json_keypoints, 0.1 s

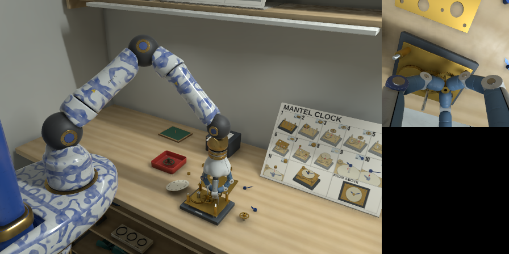R 354 -354 57, 0 0 -100, -11 -99 0, 6, tips 0 -11 132, 9 5 132, -11 6 132. Base. Camera -446 -791 766, 74 50 -45, 56 -83 0
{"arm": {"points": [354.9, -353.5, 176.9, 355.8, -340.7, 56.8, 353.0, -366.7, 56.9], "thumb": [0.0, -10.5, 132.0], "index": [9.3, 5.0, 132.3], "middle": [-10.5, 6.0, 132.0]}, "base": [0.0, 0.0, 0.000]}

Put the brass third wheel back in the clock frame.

{"arm": {"points": [353.8, -353.2, 167.6, 354.6, -343.6, 47.6, 352.4, -363.5, 47.7], "thumb": [0.0, 0.1, 124.5], "index": [-5.5, -2.9, 119.8], "middle": [3.8, -2.6, 119.8]}}
